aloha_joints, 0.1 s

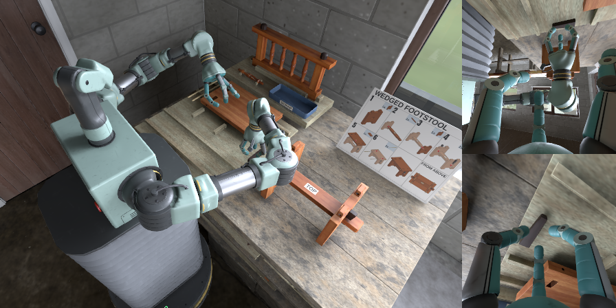R joints 85 19 -93 84 -126 102 119, 541 -71 860, 0 0 -100, -7 100 0, 38, tips 0 -27 147, 23 14 147, -23 13 147. L joints 73 36 -50 94 -98 103 45, 491 74 1067, -16 -75 -64, 91 15 -40, 88, tips 0 103 136, 23 -13 147, -23 -13 147. Torso joints 336. Base. Camera -39 -584 1790, 42 47 -78, 77 -64 2
[1.275, 0.636, -0.866, 1.638, -1.710, 1.804, 0.780, 0.62, 0.000, 0.103, 0.136, 0.023, -0.013, 0.147, -0.023, -0.013, 0.147, 1.482, 0.340, -1.626, 1.474, -2.204, 1.782, 2.084, 0.26, 0.000, -0.027, 0.147, 0.023, 0.014, 0.147, -0.023, 0.013, 0.147, 0.336, 0.000, 0.000, 0.000]

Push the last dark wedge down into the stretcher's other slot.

[1.275, 0.636, -0.866, 1.638, -1.710, 1.804, 0.780, 0.62, 0.000, 0.102, 0.136, 0.023, -0.014, 0.147, -0.023, -0.013, 0.147, 1.439, 0.337, -1.633, 1.459, -2.226, 1.741, 2.091, 0.26, 0.000, -0.027, 0.147, 0.023, 0.014, 0.147, -0.023, 0.013, 0.147, 0.336, 0.000, 0.000, 0.000]
